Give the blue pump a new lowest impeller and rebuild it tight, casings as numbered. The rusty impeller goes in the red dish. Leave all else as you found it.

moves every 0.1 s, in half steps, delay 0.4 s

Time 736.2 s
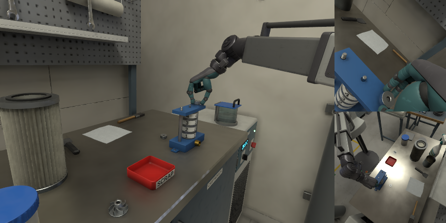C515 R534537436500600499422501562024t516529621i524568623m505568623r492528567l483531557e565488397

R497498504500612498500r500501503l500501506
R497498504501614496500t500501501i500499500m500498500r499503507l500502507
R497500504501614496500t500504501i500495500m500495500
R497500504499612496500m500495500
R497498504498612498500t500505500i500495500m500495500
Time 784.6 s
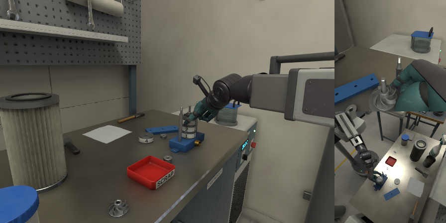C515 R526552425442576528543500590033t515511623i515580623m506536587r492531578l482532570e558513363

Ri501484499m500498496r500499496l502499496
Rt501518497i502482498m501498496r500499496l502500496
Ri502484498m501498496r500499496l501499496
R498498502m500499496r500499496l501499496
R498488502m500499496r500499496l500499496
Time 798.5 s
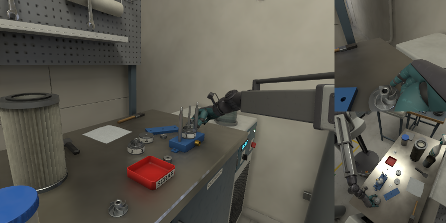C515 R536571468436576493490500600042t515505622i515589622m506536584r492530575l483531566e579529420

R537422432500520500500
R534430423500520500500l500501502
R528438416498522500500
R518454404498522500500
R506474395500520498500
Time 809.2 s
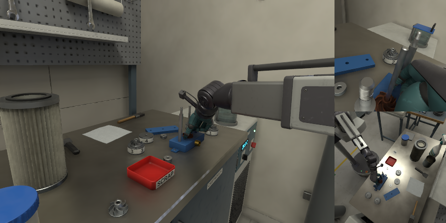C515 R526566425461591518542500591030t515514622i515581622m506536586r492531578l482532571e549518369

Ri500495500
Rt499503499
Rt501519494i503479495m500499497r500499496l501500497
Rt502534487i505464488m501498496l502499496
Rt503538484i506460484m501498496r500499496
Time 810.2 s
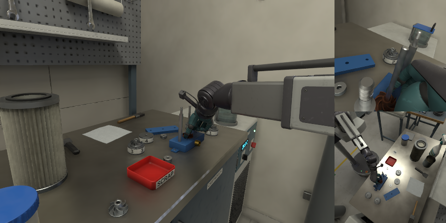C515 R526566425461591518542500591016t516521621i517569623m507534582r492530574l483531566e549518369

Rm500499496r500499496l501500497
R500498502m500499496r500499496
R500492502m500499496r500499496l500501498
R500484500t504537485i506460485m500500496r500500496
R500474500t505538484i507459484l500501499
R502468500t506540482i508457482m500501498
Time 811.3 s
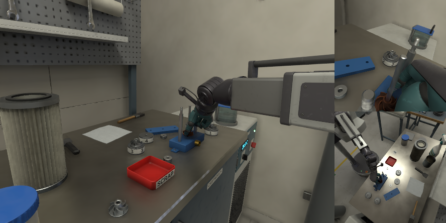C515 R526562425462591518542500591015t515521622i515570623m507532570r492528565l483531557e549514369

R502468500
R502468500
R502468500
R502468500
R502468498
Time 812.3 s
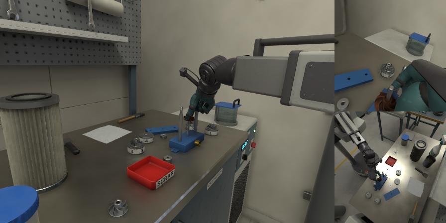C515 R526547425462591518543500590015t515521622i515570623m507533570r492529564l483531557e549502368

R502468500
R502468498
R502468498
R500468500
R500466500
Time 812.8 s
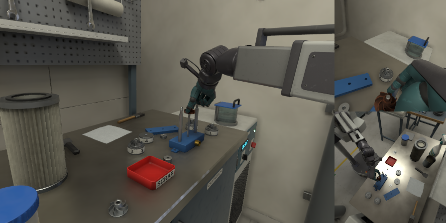C515 R526540425462591518543500591015t515521622i515570623m507533570r492529564l483531557e549496369

R502468500
R500478500
R498496502
hold
hold
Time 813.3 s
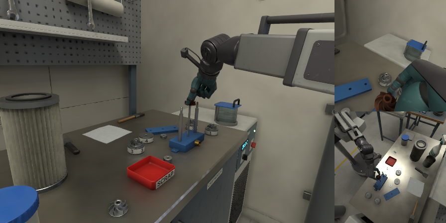C515 R526532425462591518543500590015t516521622i515570623m507533570r492529564l483531557e549490369

hold
R488498477t504535486i507462486r499500498
R477494452500502500500t503531488i506465488
R464496429t502529490i505468490
R456500415500504500500t501527491i505470491
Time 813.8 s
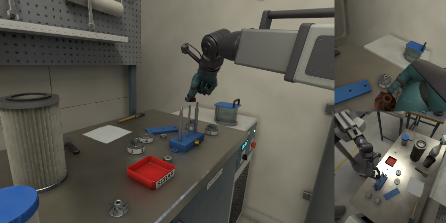C515 R526531425462591518543500590015t516521622i515570623m507533570r492529564l483531557e549489369

R452510406t501523493i502474493
R453518404500504500500t504523493i498473492
R454528407498504500500t505524492
R453536411498504500500t504524493
R454542415498504500500i502474493
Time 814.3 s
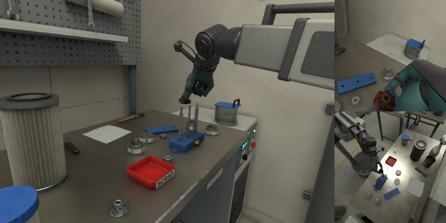C515 R518530408462590519545500589016t514521622i519570623m507533570r492529564l483531557e542489351

R456546415498504500500
R458546416
R461544422500502500500t501523493i504475493
R470534441500502500500
R480522461498502500500
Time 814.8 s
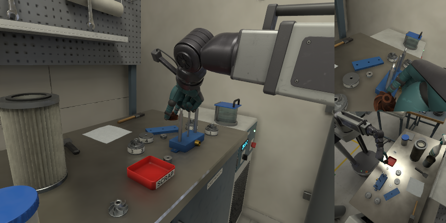C515 R506539384463591521548500588016t518520622i515570623m507533570r492529564l483531557e532497330

R490510481t499520495i503479495
Rt499512498i502487498m500500499l501500500
R500500502t499510498i502489498
hold
Ri501489498
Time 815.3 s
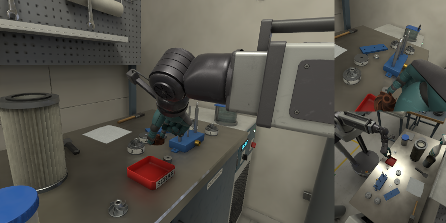C515 R498548367464591522550499586016t518520622i515569623m507533570r492529564l483531557e526504318

hold
hold
R501500504
hold
hold
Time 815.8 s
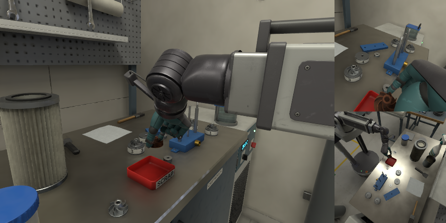C515 R497548367464591521550500586017t516519622i515570623m507533570r492529564l483531556e526504318

hold
R497524505500492500500
R492548511500484500500
R488564516500478502500t499512497i502488498
R488570516500476502500t499515497i502485498
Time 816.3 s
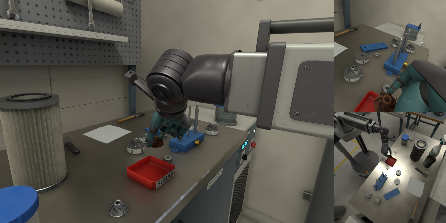C515 R498548367464591521550500586017t516519622i515570623m507533570r492529564l483531556e526504318

R494568511500484500500t500517496i503483497
R497560505t501519495i503480495
R500546502t502522494i503478494
R500532502t502524493i503476493
R500518502t503524493
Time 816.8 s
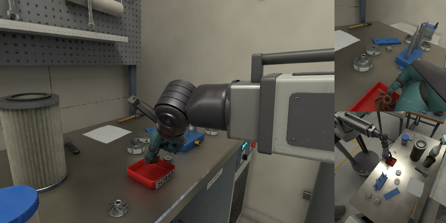C515 R495564369460591515535500594017t515519622i515570623m507533570r492529564l483531556e529517321

R502512502t501516497i502485497r500500499l500500501
R502506502500498500500t501505499i501495499l500500501
Rt499500500i500501500r499500500l501500500
Rt498499500r499500500l501500500
Rt498499500r500500499
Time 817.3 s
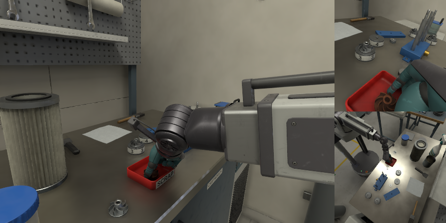C515 R495572369460591515535500594017t516519622i515569623m507533570r492529564l483531556e529523322

Rt498498500i500499500r500500499
Rt498496500i500502500
Rt498492500i500508500m500500504r500500503l500499504
Rt497491500i500510500m500501507r500501506l500500509
Ri500507500m500502512l500500507
R500498502t497494501m499502511r499502509l500502509
R498482502t497495501m499503508
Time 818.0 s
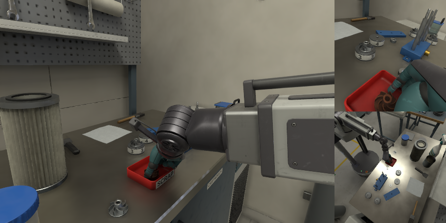C515 R495572369460590514534500594020t517518621i515573623m507533570r492529564l483531556e529523322

R498464498m500501504r499501506l500501505
R495456483500504500500t500502500m500501503r500501503
R489460463500510502500t501505500l500501502
R480476439501516504500m500501502l500501502
R474490421503520505500t501503500
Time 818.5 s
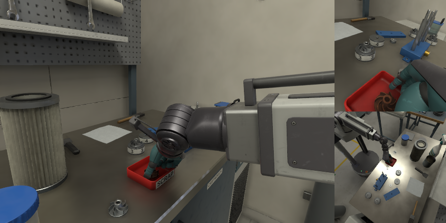C515 R495570369460591514534500594035t514509622i515582623m506535584r491531576l482531567e529520321

R470498410503524505500
R470500408503528505500
R472502410503526505500
R474502419501524504500
R480502439499518504500
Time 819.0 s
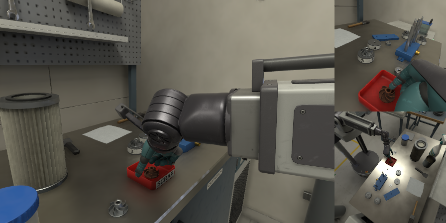C515 R490562354460589521546499589030t515513622i515582623m506536587r491531578l482532570e522516305

R484502458500512502500
R492502480
hold
hold
R498516510
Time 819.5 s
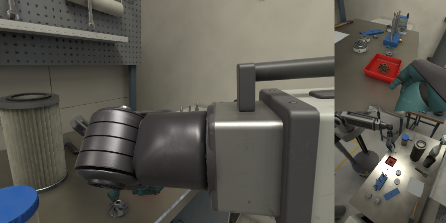C515 R484562334461587532563500577030t515514622i515582623m506536587r491531578l482532570e512517288

R494532517
R490540518
R488538516
R487534514
R489528512
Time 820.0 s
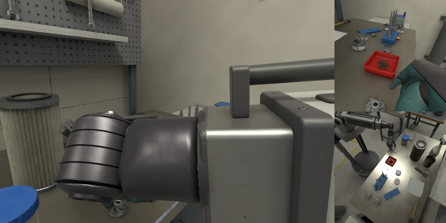C515 R483565333462587532564500577030t515514622i515582623m506536587r491531578l482532570e510520289

R494516509
hold
R499502504t499501500i500496500
Rt498505500i500492500
Rt499508500i500489500
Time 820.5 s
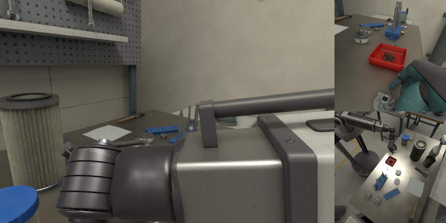C515 R480573336462587532564500577030t516514622i515582623m506536587r491531578l482532570e507526292

Rt499510500i500489500
Rt498509500i500495500
Rt498498500
Rt498504498i501492499m500499498r500499498l501500499
Rt499509497i502486498m500498496r500499496l501499496
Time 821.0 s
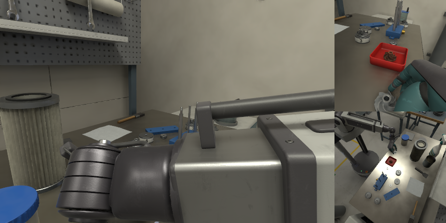C515 R480573336462587532564500577022t517518622i515573623m506536587r491531578l482532570e507526292

Rt499513497i502485497m500498496l502499496
Rt500516496i502485497m500498496r500499496l502499496
Rt500516497i502484497m500498496r500499496l502500496
Rm500498496r500499496l501499496
Rm500499496r500499496l501499496
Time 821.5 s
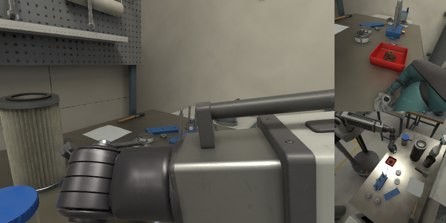C515 R480573336462587532564500577019t517518622i515569623m506535584r491531576l482532568e507526292

Rm500499496r500499496l500499496
Rm500499496r500499496
R501494504m500499496r500499496
R501482504m500499496r500499496l500501498
R507468516t500512498i502489498m500500496r500500496
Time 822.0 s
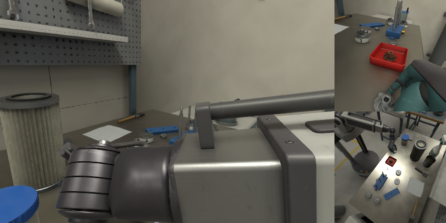C515 R480573336462587532564500577017t517518622i515568623m507533578r492529571l484530561e507526292

R519460537500498502500t500508499i501493499
R530452559500496502500t500509499m500501499r500501498l501500501
R539444576500494500500t501511498i501490498m500501499r500501498
R544440583500492500500t501512497i501489498
R545438587502492500500t501514497i502487498m500500499r500500497
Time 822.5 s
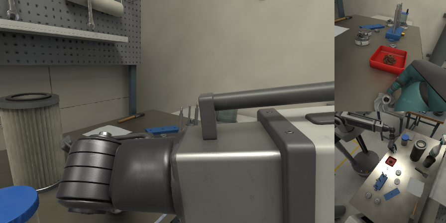C515 R481569339462587532564500577017t516518622i515569623m507532572r492528566l483531557e509521295

R545438587502492500500t501515497i502485498m500500499l500501500
R543440587502492500500t501516497i502483497
R543440587500492500500m500500499
R545440587500494500500l500500501
R545442589502494500500
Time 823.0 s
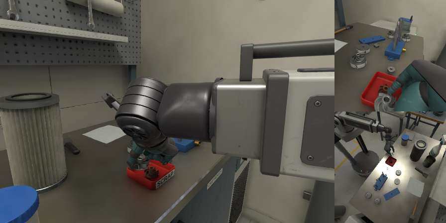C515 R492553359459587529559500581017t516519622i515569623m507533571r492529565l483531557e522508312

R547444589502492500500
R548452592502492500500
R549462596502492500500
R551476599502492500500
R550486600502494500500
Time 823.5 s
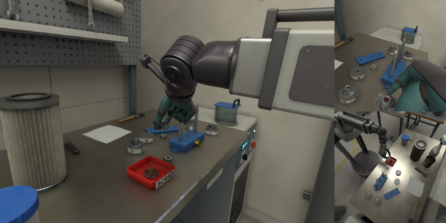C515 R504537382458587526553501585017t516518622i515568623m507533570r492529564l483531557e534495331

R550496600500494500500
R550504600500494500500
R545508589502494500500
R533508566502496500500
R520506539500498500500
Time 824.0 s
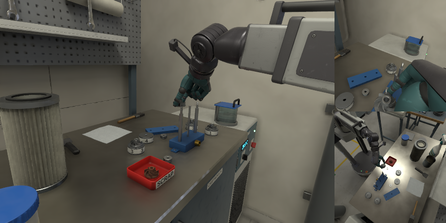C515 R517529408456587523546500589017t516518622i515568623m507533570r492529564l483531557e546490353

R507504516
Rt502512498i501489498l501500500
R498500500t502507499i501494499l501500501
Rt502508499m500500502r499501500l501500502
Rt501508499i501493499m500500503l501500503
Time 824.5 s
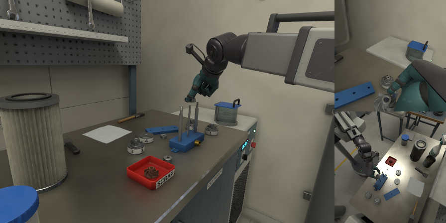C515 R527531425455587521542501591017t516518622i515568623m507533570r492529564l483531557e553491367

Rt500508499r499501501
R498502500
hold
hold
hold
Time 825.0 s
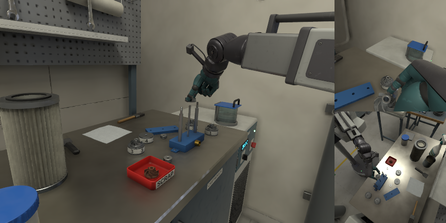C515 R527531425455587521543500591018t517518622i515569623m507533572r492529565l483531558e553491367

R499508504491500502500
R501516506485500503500
R501518504489498502500
R500516502
R500514502498500500500
R500512502
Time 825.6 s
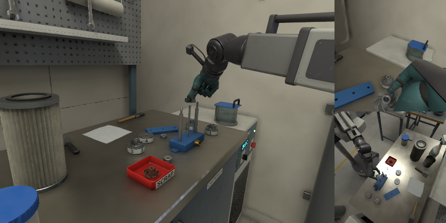C515 R526532425454587518543504590018t517518622i515570623m507533573r492530566l483531558e553491369

hold
R500502500
hold
hold
R498522502
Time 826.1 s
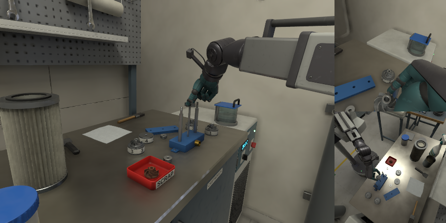C515 R527536425454587514542508590018t517518622i515570623m507533573r492530566l483531558e553493370

R498544502
R500558500
R500562500
R500566502t500509498i501490499
R500564500t500511498i501488499m500500499r500500498
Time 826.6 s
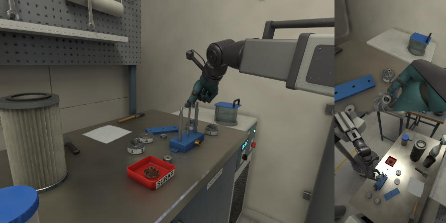C515 R526539425454587514542508590018t517518622i515570623m507533573r492530566l483531558e553497370

R500562500t500512497i501487498m500500498r500500497l501500500
R500562502t501514497i502486498l500500499
R500550500t500516496i502485497
R500534500t501517496i502484497m500500499
R500522500
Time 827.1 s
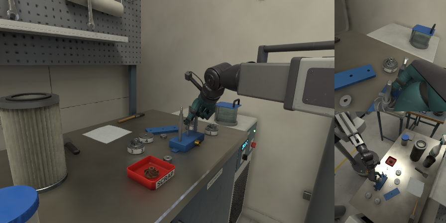C515 R526556425453587514542508590018t517518622i515569623m507533572r492529566l483531558e553511370

R500512500t501512497i502488498r500500499
R500506500500500500500t500504499i501496499
R500506502500498500500t499500500i500501500r500500501
R498504502t499500500r500500501
Rt499500500i499501500m500500501r499500500
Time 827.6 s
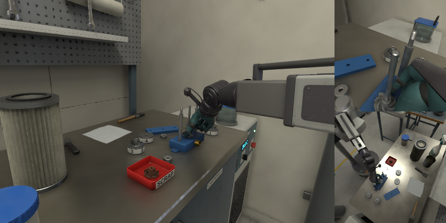C515 R526565425453587515542507590017t517518622i515569623m507533571r492529564l482531557e553518370

Rt500499500i500502500r500500499
Rt500497500i499504500
Rt500494500i500510500m500501503r500500503l500500504
Rt499494500i499515500
Rt499497500i500516500m499502510r499501509l500500509
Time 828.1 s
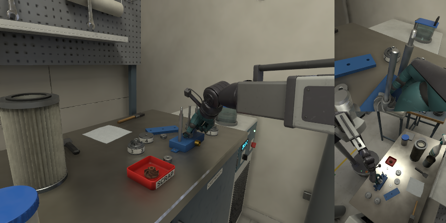C515 R527566425453587515541507591020t517517622i515570623m507533571r492529565l483531557e553518370

R502502502t499501500i499514499m499502509l501499507
R509488494i499510499m499503508r500501507l500501507
R521472488t499498500i499510498m500502506r500501503l500502505
R537462487t500495500i500504500m500501503r500501503
R550462496502500502500t500495500i500499500m500500502
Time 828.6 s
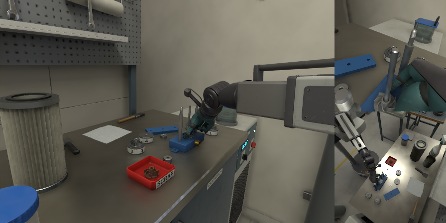C515 R526566425453587515541507591032t516511622i516582623m507534578r492530572l482531564e553518370

R569476514503500505500m500500502l500500502
R586490530505500505500
R594498538507502508500i500499500
R593502542509502508500
R590506547509502508500
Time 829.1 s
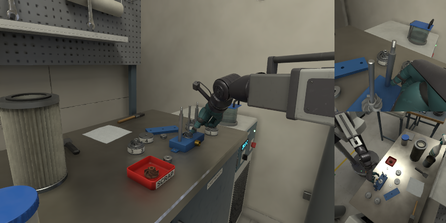C515 R536558423452587515541507591041t515507622i515590622m506536585r492531578l482532569e564512367

R585508554509502508500
R557518567511502508500
R527526575511502508500
R499526565509502506500
R482520545505502505500
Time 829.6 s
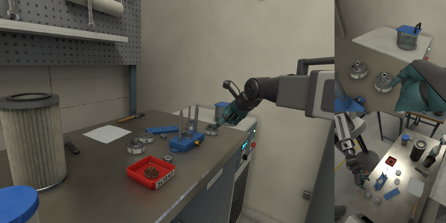C515 R560558434446582521542504591041t515507622i515588622m506536587r492531578l482532570e586515375

R481510521
hold
hold
hold
R486514507
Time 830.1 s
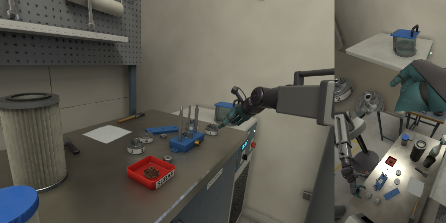C515 R564563450441577527542501591040t515507622i515588622m506536587r492531578l482532570e588523386

R475526513
R472532515
R475530513
R478526510
R484520507i500491501
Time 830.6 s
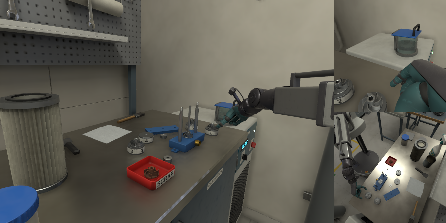C515 R562565451442577527543501590040t515507622i515588622m506536587r492531578l482532570e586525388

R491512504t500504500i500488501
R493506503t500507500
Rt500510500i500496500
Rt500504500i500502500
Ri500494500m500500499r500500498l501500499
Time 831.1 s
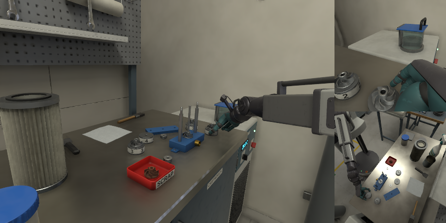C515 R557572453442576527543501590038t515507622i515583623m506536587r492531578l482532570e582530390

Rt500509499i501486499m500498496r500499496l501499496
Rt501514498i502480498l502499496
Rt501515497i502483498m500498496r500499496l502499496
Rt501522496i502479497m500498496r500499496l502500496
Rm500498496r500499496l501499496
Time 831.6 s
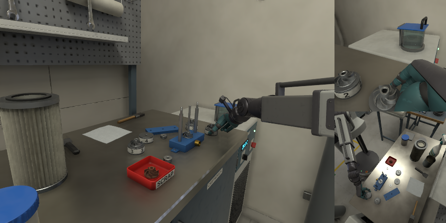C515 R556572453442576527543501590032t515511622i515579623m506536586r492531578l482532570e582530390

R500498502m500499496r500499496l501499496
R500488502m500499496r500499496l501499496
R498476498m500499496r500499496
R494464489m500499496r500499496
R491452476m501499496r500499496l500501499
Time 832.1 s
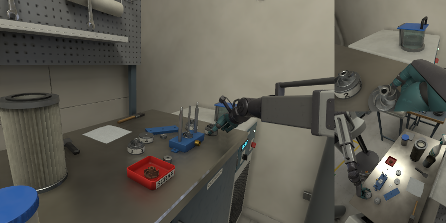C515 R556572453441576527543501590028t516512623i515577623m506533580r492530572l484530563e582530390

R488438461
R484426448m500500497r500500496l500501499
R480420441
R478420438
R476420440m500501498
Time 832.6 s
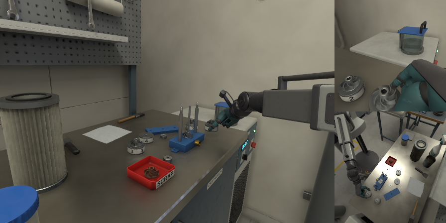C515 R555563450442577527543501590028t514512623i515577623m507531574r492528567l484530558e581521385

R471422443
R453428449
R438436456
R421452469
R414470482500498500500
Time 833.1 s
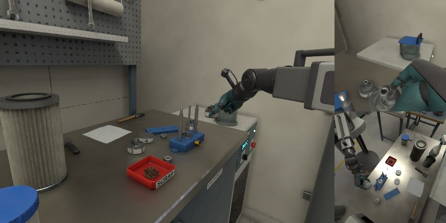C515 R550542434442577527543500590028t514512623i515577623m507532570r492528565l483531557e577504369

R426486495
R447492501
R473496501
R492500500
hold
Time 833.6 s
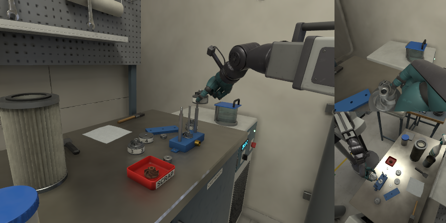C515 R531529425442577527542500591028t514512623i515577623m507532570r492528565l483531557e561495363

hold
Rt503520496r500501498
hold
R500508502499500504500
R502526502496500509500
